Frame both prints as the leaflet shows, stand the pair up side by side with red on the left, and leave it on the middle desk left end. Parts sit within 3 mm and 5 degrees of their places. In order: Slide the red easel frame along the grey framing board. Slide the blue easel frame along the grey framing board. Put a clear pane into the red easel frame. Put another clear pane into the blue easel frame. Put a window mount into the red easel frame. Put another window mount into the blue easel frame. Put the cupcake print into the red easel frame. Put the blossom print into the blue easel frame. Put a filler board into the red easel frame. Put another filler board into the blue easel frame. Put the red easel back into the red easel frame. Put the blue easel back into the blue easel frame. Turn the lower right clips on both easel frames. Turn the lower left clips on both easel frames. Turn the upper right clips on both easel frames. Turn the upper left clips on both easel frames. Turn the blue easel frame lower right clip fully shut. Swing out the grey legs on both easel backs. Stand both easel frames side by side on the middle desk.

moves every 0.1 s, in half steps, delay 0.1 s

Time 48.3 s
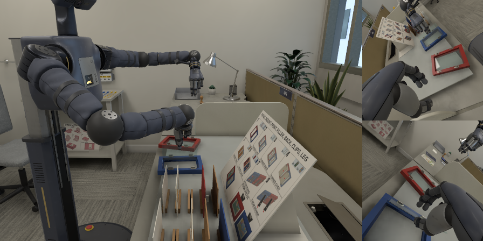C517 R493605501499598521497479598023t514528624i524565625m506566625r490541562l479540556e444555410 L514570608500600500496500600032t515477624i524430625m507429626r490460566l479461559e439525639

R501546462500502500500t501492500i500508500m500507500r500500502l500500502
R500548470t500497500i500503500m500503500r500500502
R499538482t500493500i500507500m500507500r500500502
R499526490t500497500i500503500m500503500
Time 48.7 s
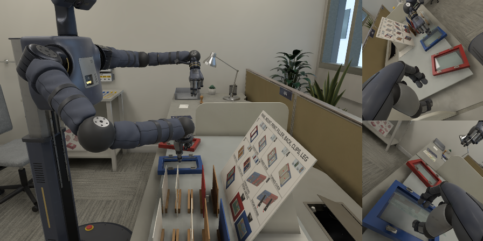C517 R493614493499598521499479598036t515521624i524573625m506573625r490540565l478540559e439558408 L514570608500600500496500600032t515477624i524430625m507429626r490460566l479461559e439525639

R501512490t500494500i500506500m500506500l501499501
R501506490
R500502500
R499502514
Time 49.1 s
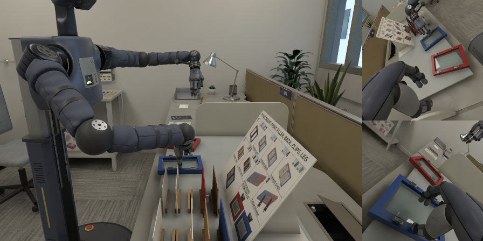C517 R493618491500598521499479598048t515516624i524578625m506578625r490540566l479539560e438560408 L514570608500600500496500600032t515477624i524430625m507429626r490460566l479461559e439525639

R498502520
R500498520
R499486512
R500474506
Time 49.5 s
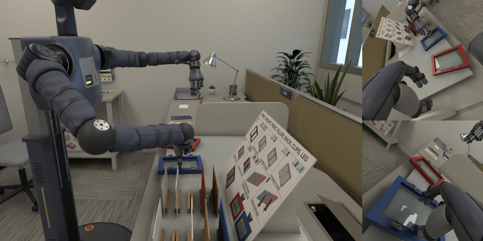C517 R493618494499598521499479598050t515514624i524579625m506579625r490540566l479539560e439560409 L514570608500600500496500600032t515477624i524430625m507429626r490460566l479461559e439525639

R500478500e505484494
hold
R500498500
hold
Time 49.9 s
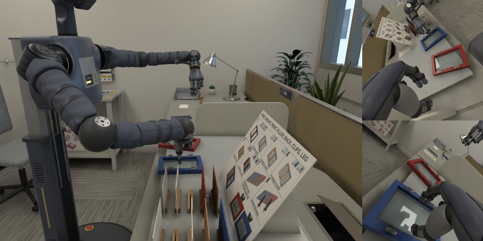C517 R493614495500598521499479598050t515514624i524579625m506580625r490540566l479539560e440558409 L514570608500600500496500600032t515477624i524430625m507429626r490460566l479461559e439525639

R500498498500502500500t500502500
R499494484498512500500t500501500i500499500m500499500
R498490470498524500500t500502500i500498500m500498500
R499486460498532500500t500506500i500497500r500500499l500500499
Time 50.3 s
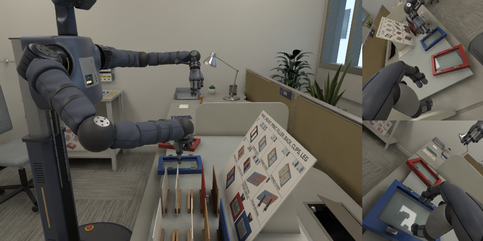C517 R493614494500598521502479598049t515515624i524579625m506579625r490540566l479539560e439558407 L514570608500600500496500600032t515477624i524430625m507429626r490460566l479461559e439525639

R496484456498536500500t500503500i500497500m500497500r499500500l500501500
R498484456496536500500t500504500m500498500r500500499
R498484456496536500500t501509498i500495499m500495499r500500498l500501498
R498484456496536502500t500502500i500498500m500499500r501500500l500499500
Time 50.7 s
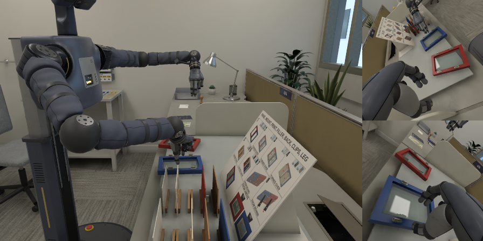C517 R493610485505598518527482595042t515519624i524576625m506576625r490540566l479539560e432554397 L514570608500600500496500600032t515477624i524430625m507429626r490460566l479461559e439525639

R498484456498538502500t500507499i500495500m500496500r500500499l500500499
R498484456498538502500t500498501i500500501m500500501r500500501l500499501
R496484456498536502500t500506499i500496499m500497499r500500499l500500499
R498484456498536502500t500497501i500499500m500499501r500500501l500500501e470482474
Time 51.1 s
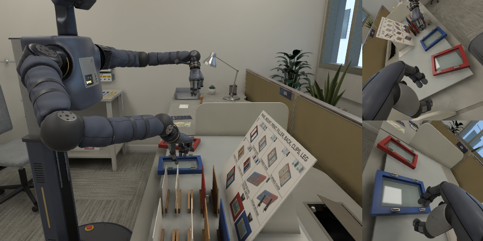C517 R493607475508599514552484584032t515525624i524572625m506573625r490540565l479539559e425549390 L514570608500600500496500600032t515477624i524430625m507429626r490460566l479461559e439525639

R498484456496536502500t500499501m500497501
R498484456496536502500t500501500i500498500m500499500
R498484456498538502500t500501500i500498500m500497500
R500482456498538502500t500506499i500497500m500497499
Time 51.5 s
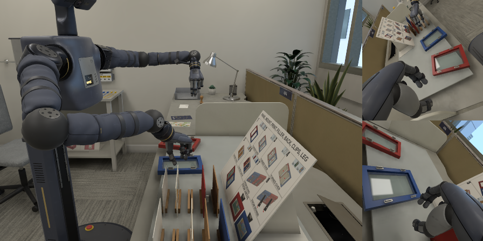C517 R493604465510599509572486568032t515524624i524571625m506571626r490540566l478539559e418546385 L514570608500600500496500600032t515477624i524430625m507429626r490460566l479461559e439525639

R500484456498538502500t500501500m500497500
R500484456498538502500t500504499
R498486456498536504500t500499500i500498500m500498500
R498484456498536504500t500504499i500497499l501500499
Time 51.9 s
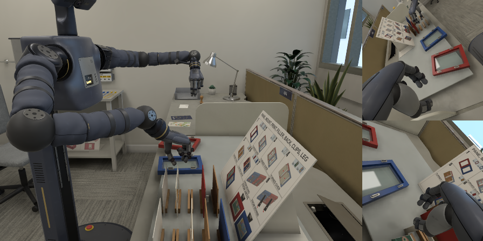C517 R493600456510599505588488545025t515528624i524568625m506568625r490540566l478539560e412546383 L514570608500600500496500600032t515477624i524430625m507429626r490460566l479461559e439525639

R498486456498536504500t500500501i500498500m500498500l501500500
R500486456498536502500t500503500i500498500
R500488454498536502500t500499501m500498501
R500492454500538504500t500502500m500498500
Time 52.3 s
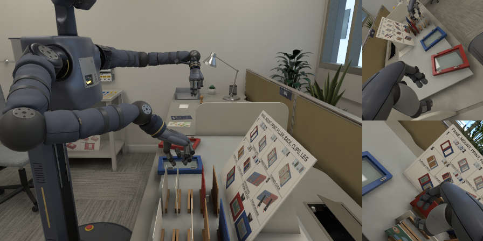C517 R493597446509600502597491521021t515529624i524565625m506566625r490540566l479539559e409545381 L514570608500600500496500600032t515477624i524430625m507429626r490460566l479461559e439525639

R498496454500534504500t500508498i500496499m500495498r500500498l500500498
R499504458498524502500t500502500i500499500m500498499r499500500l499500500
R499510462498512502500t500507498i499496499m500496499r500500499l500500499
R500508476t500499501i500501501m500501501r500500501l500500501
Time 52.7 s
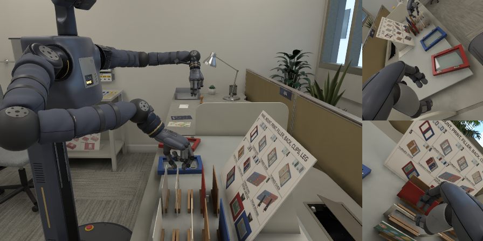C517 R493596436507600500600493497013t515534623i524562625m506562624r490540565l479539558e407544380 L514570608500600500496500600032t515477624i524430625m507429626r490460566l479461559e439525639

R499502492500500500500t501507498i500497499m500497499r500501499l501500499
Rt500495502i501501501m500502501r500500501l500500501
hold
R500502500
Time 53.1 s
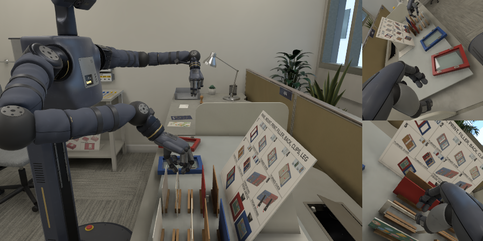C517 R493597433507600500600493496009t516537623i524561625m506561624r490540565l479539559e405544379 L514570608500600500496500600032t515477624i524430625m507429626r490460566l479461559e439525639

R494512500500500496500
R488524501500500494500
R490530501
R496528500500500498500e500504502
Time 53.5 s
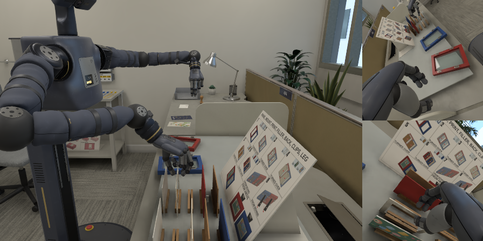C517 R492600434509600500600491496017t515531625i524563626m506563625r490540566l478539560e404544379 L514570608500600500496500600032t515477624i524430625m507429626r490460566l479461559e439525639

R500518500
hold
R500500500
Rt500506500i500495500m500496500
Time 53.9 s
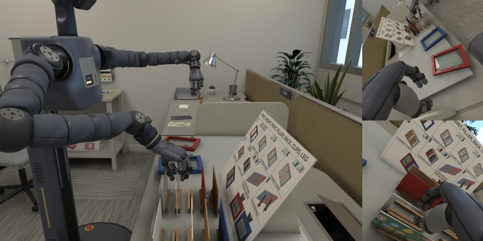C517 R491604434510600500599490496017t515531625i524563626m506563625r490540566l478539560e404545379 L514570608500600500496500600032t515477624i524430625m507429626r490460566l479461559e439525639

Rt500507500i500494500m500495500
Ri500494500m500495500
Rt500506500i500494500m500495500
Rt500506500i500494500m500495500
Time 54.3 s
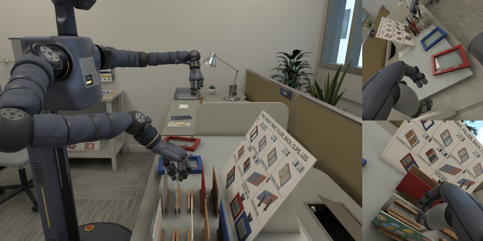C517 R491604434510600500599490496005t515537625i524557626m506558625r490540566l478539560e404545379 L514570608500600500496500600032t515477624i524430625m507429626r490460566l479461559e439525639

Ri500494500m500495500
R500496500t500502499i499498499m500495500
R500474500t500507497i498496498m500498499
R500452502t501515494i497492497m500496497r500501498l501500498
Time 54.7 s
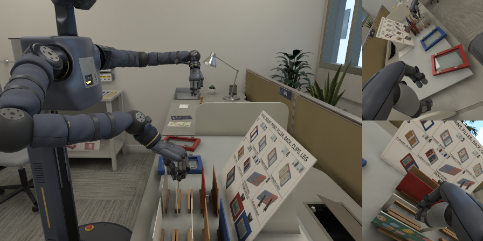C517 R491603434510600500599490495000t515539625i524553626m506553626r490540566l478539560e404545379 L514570608500600500496500600032t515477624i524430625m507429626r490460566l479461559e439525639

R501444518500494500500t502524490i498492496m499494495r500500497
R501452540500488500500t503524490i499493496m499493496l501500497
R504462570500480498500t504524491i499493497m499491496r500500497
R506474592502472498500r500500497l501500497
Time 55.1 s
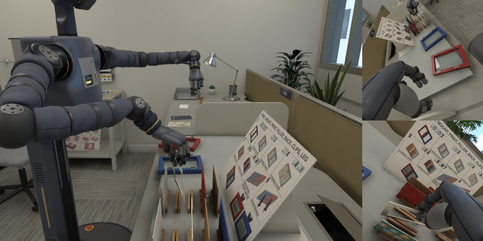C517 R491592439510599500599490501000t514540625i523550625m506554625r490540563l479539557e406543379 L514570608500600500496500600032t515477624i524430625m507429626r490460566l479461559e439525639

R507484604502470500500r500500497
R507490608502470500500e563526535
R505496608502468498500i498494497m499490495r500500497l500500498e563522539
R505500608502468498500
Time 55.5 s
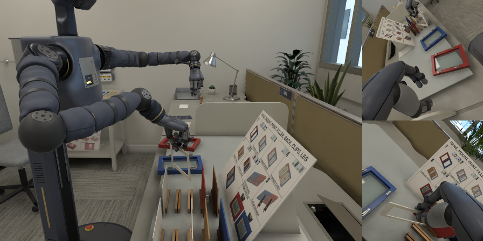C517 R493589462510599503597489523000t514540625i524549625m506554625r490540560l479539555e417548385 L514570608500600500496500600032t515477624i524430625m507429626r490460566l479461559e439525639

R505500608502468500500
R507500606502470500500t505523491r500501498l500501498
R507500606504470498500
R507500608504468498500
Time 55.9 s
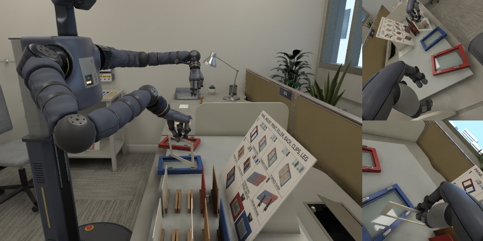C517 R494589484510599507589488544000t514540625i524550625m506554625r491540558l479540552e431553396 L514570608500600500496500600032t515477624i524430625m507429626r490460566l479461559e439525639

R505500608502468500500r499501499l500501499e559508563
R507500606502470500500e558502566
R507498606504470498500
R507498606504468500500r500502499l500501500
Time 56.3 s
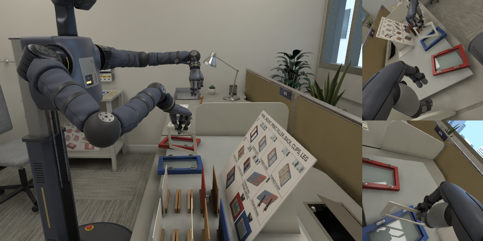C517 R495589508508599511576487563000t514540625i524550625m506554625r490541556l478541551e443556410 L514570608500600500496500600032t515477624i524430625m507429626r490460566l479461559e439525639

R505500606502468500500
R507498608502470500500
R507500608502470500500
R507500606504470500500
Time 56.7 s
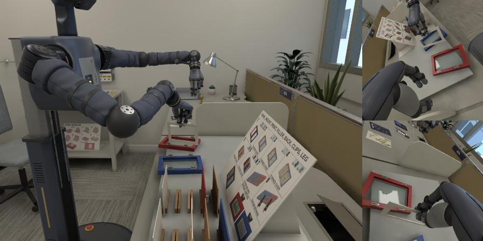C517 R496589531505599514560486579000t514540625i524550625m506554625r490543556l478542551e453555427 L514570608500600500496500600032t515477624i524430625m507429626r490460566l479461559e439525639

R507504606504470500500e531484588
R507506604504470500500
R506512600502472500500
R505518590502476500500t506524490e517472585
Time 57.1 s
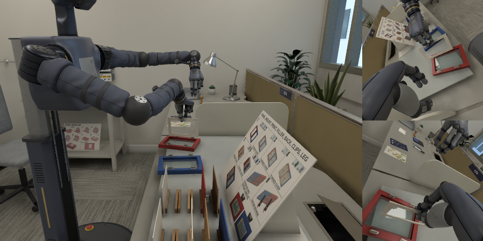C517 R497590553501599516541485590000t514540625i524550625m506554625r490543556l478542551e460552446 L514570608500600500496500600032t515477624i524430625m507429626r490460566l479461559e439525639

R504518570502484498500e515466565
R506516546e510472545
R502510522e504488524
Re500496506
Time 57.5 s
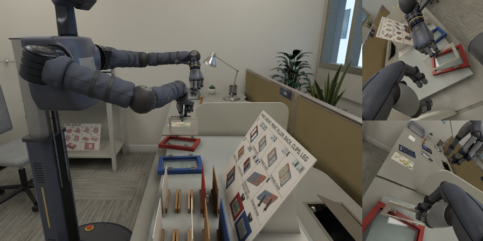C517 R498594567500599517531484594000t514540625i524550625m506554625r490543556l478542551e462547461 L514570608500600500496500600032t515477624i524430625m507429626r490460566l479461559e439525639

hold
R500500498
hold
hold
R498512500502512506500
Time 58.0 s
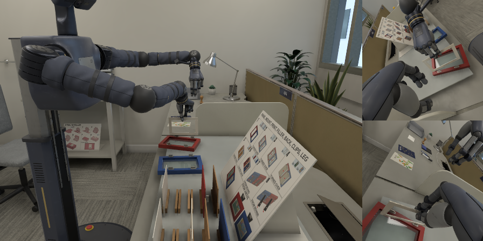C517 R498594567501599517532484593000t514540625i524550625m506554625r490543556l478542551e462546462 L514570608500600500496500600032t515477624i524430625m507429626r490460566l479461559e439525639

R496522500503526510500
R496526498503528508500
R498518500500524506500
R502512504500514504500
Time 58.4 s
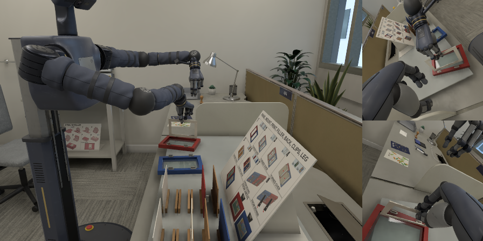C517 R497598567498598519545484588000t514540625i524550625m506554625r490543556l478542551e461549462 L514570608500600500496500600032t515477624i524430625m507429626r490460566l479461559e439525639

R507504507
R505508508498500496500
R497514506497500492500t505518493i499497499m500492496
R492514505497500492500t502506498i500499500m500497499
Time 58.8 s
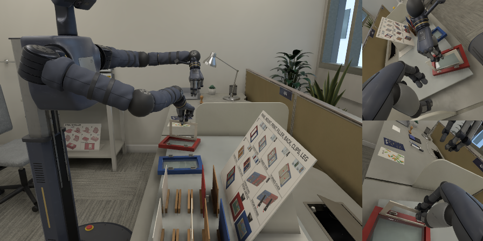C517 R498600569498598518551485585000t514540625i524550625m506554625r490543556l478542551e461550463 L514570608500600500496500600032t515477624i524430625m507429626r490460566l479461559e439525639

R492508503t500499500i500501500m500501500e500500500
R496504502500500498500t500498500i500502500m499502500e502496500
Rt500501500i499500500m500501500
Rt501500500i500502501m500502500
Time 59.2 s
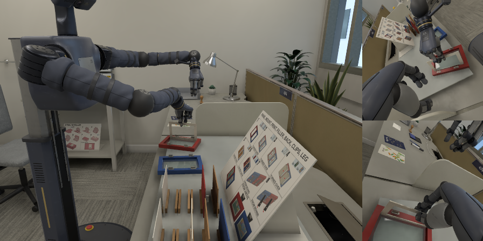C517 R497602569502598517550484585000t514538625i524550626m506555625r490543556l478542551e460550464 L514570608500600500496500600032t515477624i524430625m507429626r490460566l479461559e439525639

R498500498t501498500i500506501m500504500
R497502490500494498500t501489499i501516500m500512500r500498504l501498502
R494506480502486494500t501497499i500508499m500502500r500499504l500499502
R489514465501482492500t500493499i500511499m501507500r500497504l501498506
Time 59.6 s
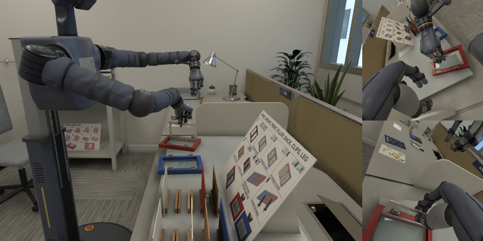C517 R497602569502598517549484586008t515535625i523555626m505560625r490542556l478542551e461551463 L514570608500600500496500600032t515477624i524430625m507429626r490460566l479461559e439525639

R482522453502482494500t500499500i500503500m501502500r500499505
R480530451502482494500t500490500i500510500m501512500l500499503
R480538457502484494500t500497500i500503500m500503500r500500504l500500502
R485546465502490496500t500490500i500509500m500509500l500500502
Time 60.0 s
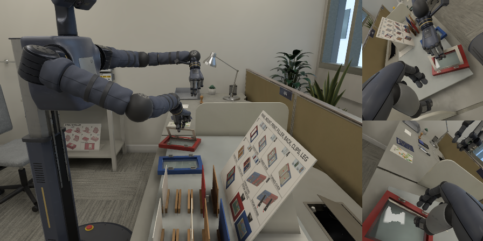C517 R494606560506598519536480591022t515529625i524566626m506567625r490540563l479540557e460553453 L514570608500600500496500600032t515477624i524430625m507429626r490460566l479461559e439525639

R490550473t500498500i500502500m500501500r500500502
R493542483t500491500i500508500m500507500r500500502
R497528488t500498500i500502500m500501500l500500501
R497514488t500493500i500507500m500506500
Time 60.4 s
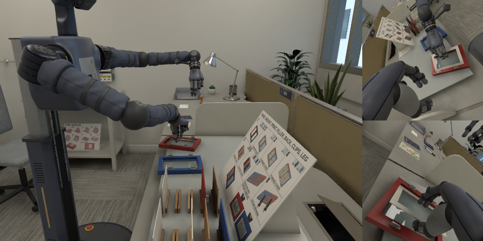C517 R491616554507598520532479593036t515521625i524572626m506573626r490540565l478539559e457557448 L514570608500600500496500600032t515477624i524430625m507429626r490460566l479461559e439525639

R497506490
R500502500
R505504512t500496500
R506504520
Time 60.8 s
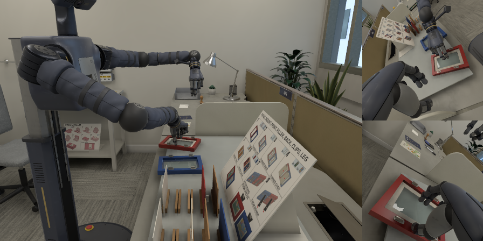C517 R491618553507598520532479592047t515516625i524579626m507579626r490540566l478539560e457558447 L514570608500600500496500600032t515477624i524430625m507429626r490460566l479461559e439525639

R506502520t501499500
R505488514
R504476506t501502500e510482501
R500478502e508484497
